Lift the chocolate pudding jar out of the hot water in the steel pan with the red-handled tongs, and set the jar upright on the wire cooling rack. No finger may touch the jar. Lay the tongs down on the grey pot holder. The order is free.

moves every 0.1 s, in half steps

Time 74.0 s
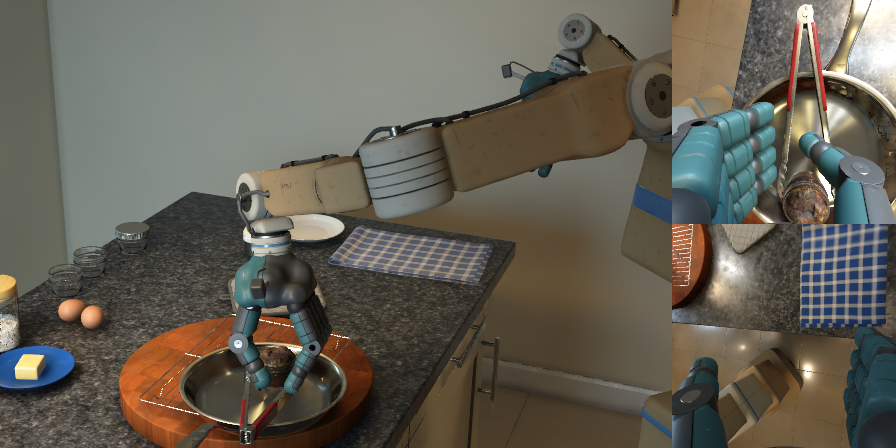C521 R600660754462591482528530591157t500404681i543593684m514593684r486593684l457593684e675633709 L486695596509597476402513512028t500532684i543479683m514479683r486479683l457479683e529601551

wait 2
Lt500496496i500496500m500496500r500496500l500496500
L501494496t500502496i500491500m500491500r500491500l500491500
L497494496500502502500t500508496i500486500m500486500r500486500l500486500
L495492497502504502500t500515498i500483500m500483500r500483500l500483500
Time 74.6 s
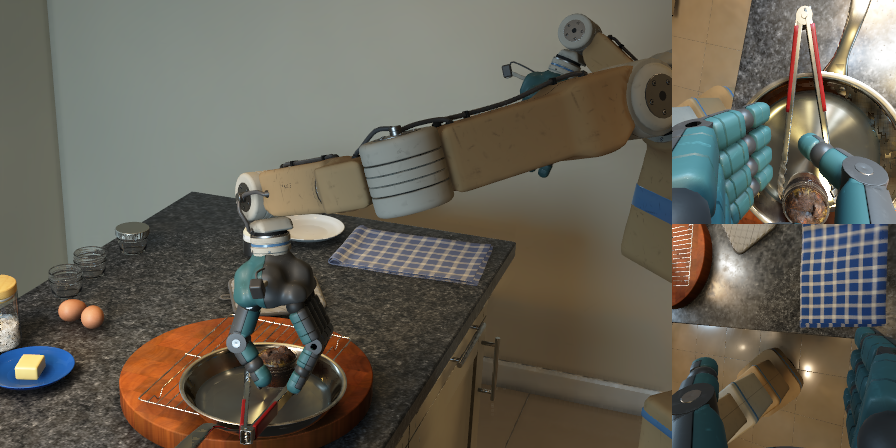C521 R600660754462591482528530591157t500404681i543593684m514593684r486593684l457593684e675633708 L486695596509597476402513513032t500531682i543473683m514473683r486473683l457473683e529601551

L495492497503504504500t500518499i500481500m500481500r500481500l500481500
L495494497503504504500t500515500
L493494497503506504500i500491500m500491500r500491500l500491500
L491494497502506502500t500506500
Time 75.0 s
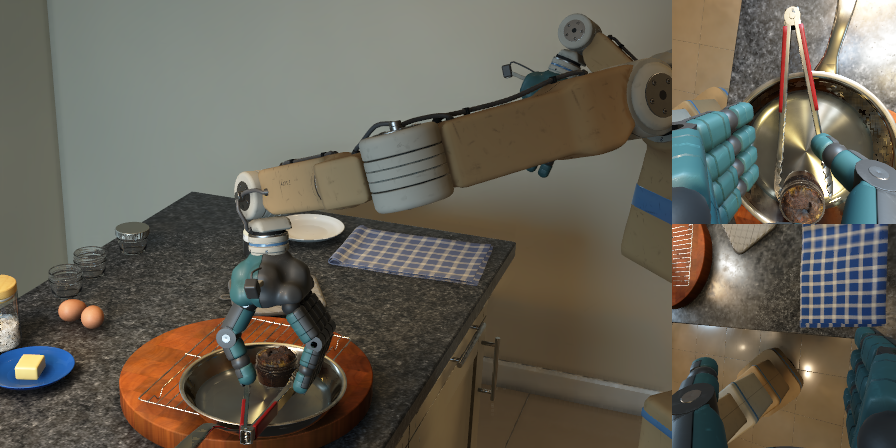C521 R600660754462591482528530591157t500404681i543593684m514593684r486593684l457593684e675633708 L484695596507597477402511516067t500547681i543454684m514454684r486454684l457454684e529599550

L491496497503506504500
L493498497503504504500
L493498497503504504500
L493496497503504504500
